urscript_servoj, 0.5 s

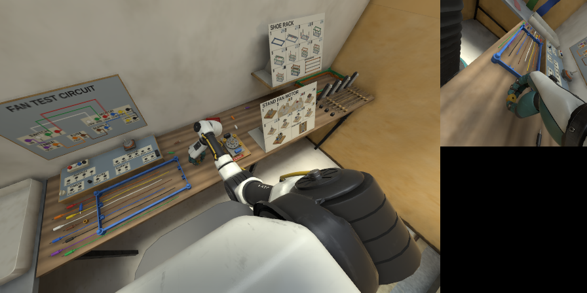R joints 24 0 74 38 -97 -86, 462 -128 840, -1 0 -100, -1 100 0, 12, tips 16 34 123, 24 61 125, 6 61 125, -10 43 56, -22 42 51. Torso joints 459. Base. Head -29 55. Camera 54 -36 1553, 50 -28 -82, -49 -87 0
servoj([0.4109, 0.0045, 1.2928, 0.6586, -1.6910, -1.4984])
rq_move(224)
set_thumb([0.016, 0.034, 0.123])
set_index([0.024, 0.061, 0.125])
set_middle([0.006, 0.061, 0.125])
set_ring([-0.010, 0.043, 0.056])
set_little([-0.022, 0.042, 0.051])
set_torso([0.459])
set_base([0.000, 0.000, 0.0000])
set_head([-0.5074, 0.9578])

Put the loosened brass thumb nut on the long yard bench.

servoj([0.4142, 0.0007, 1.2443, 0.6530, -1.6512, -1.5253])
rq_move(255)
set_thumb([0.016, 0.039, 0.122])
set_index([0.022, 0.057, 0.124])
set_middle([0.007, 0.060, 0.124])
set_base([0.000, 0.000, -0.0002])
